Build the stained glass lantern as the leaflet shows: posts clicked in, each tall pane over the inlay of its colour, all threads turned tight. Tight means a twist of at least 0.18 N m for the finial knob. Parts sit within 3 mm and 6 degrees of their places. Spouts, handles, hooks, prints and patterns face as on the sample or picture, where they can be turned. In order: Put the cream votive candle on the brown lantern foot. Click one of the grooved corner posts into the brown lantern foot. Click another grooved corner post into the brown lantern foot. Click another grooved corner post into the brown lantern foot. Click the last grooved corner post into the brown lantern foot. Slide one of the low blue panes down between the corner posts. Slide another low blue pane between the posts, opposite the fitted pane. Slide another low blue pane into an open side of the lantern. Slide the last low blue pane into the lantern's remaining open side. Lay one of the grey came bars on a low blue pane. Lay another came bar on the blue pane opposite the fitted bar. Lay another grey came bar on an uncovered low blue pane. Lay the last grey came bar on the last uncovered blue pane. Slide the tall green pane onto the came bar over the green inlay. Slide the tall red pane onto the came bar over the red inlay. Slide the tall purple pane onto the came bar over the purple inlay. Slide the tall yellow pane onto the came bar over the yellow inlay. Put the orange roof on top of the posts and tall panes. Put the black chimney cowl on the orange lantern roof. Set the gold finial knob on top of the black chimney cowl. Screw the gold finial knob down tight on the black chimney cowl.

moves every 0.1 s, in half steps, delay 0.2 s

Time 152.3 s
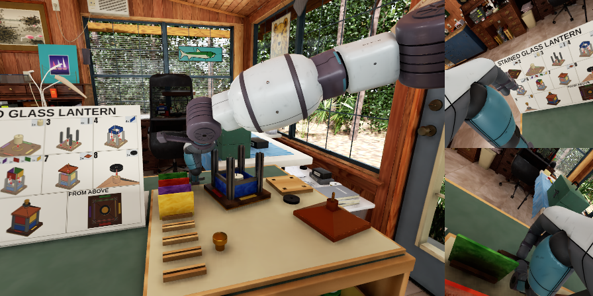C515 R478569417498600510483490598000t524545632i527568635m509554589e588483351 L409491315500600499557499418119t522514652i530370654m506370654e378490202

R499444503m500500496e510484493
R501446502500494500500m500500496
R502448499500486500500
R504450498500476500500m500500496
R506458499500468500500
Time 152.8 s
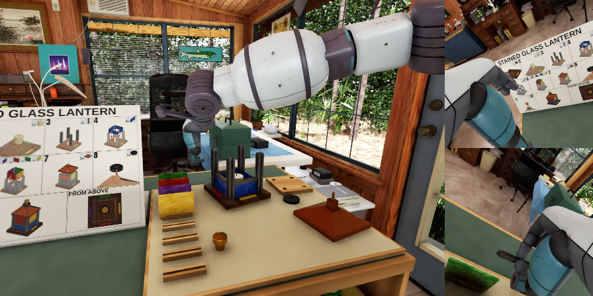C515 R478554417498599510480490597000t524545633i527568635m509554583e591477349 L409491315500600499557499418119t522514652i530370654m506370654e378491202

R509462500500464500500
R513466500498464501500m500502498
R515466499498464501500
R519468497498464501500
R524472494498464501500
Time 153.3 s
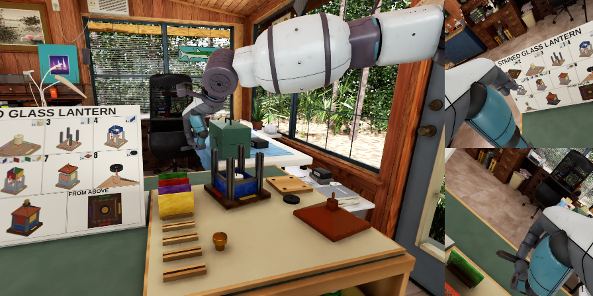C515 R480543417495600509451490587000t524545633i527568635m509555579e601476347 L409491314500600499557499418119t522514652i530370654m506370654e378491202

R527474495498464501500
R532478497499464503500
R536486495499464503500
R537490494498464501500
R537494494498464501500
